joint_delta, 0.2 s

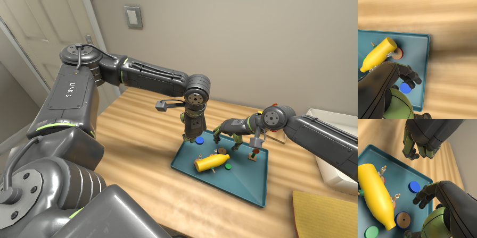R joints 84 8 -94 74 103 -50 -31, 481 123 869, 1 0 -100, 1 100 0, 50, tips 15 14 124, 24 79 125, 6 79 125, -10 40 66, -21 39 60. L joints 105 54 -109 119 85 -82 -60, 421 280 916, 43 58 -69, 37 58 72, 56, tips 14 -11 124, 24 -82 125, 6 -82 125, -10 -40 66, -22 -40 59. Torso joints 375. Base. Camera 88 52 1348, 57 44 -70, 61 -79 0

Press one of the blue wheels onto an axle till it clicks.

R500499500499500500500501t500500500i500500500m500500500r500500500l500500500 L500500500501500500501501t500500500i500499500m500500500r500500500l500500500 B500500500
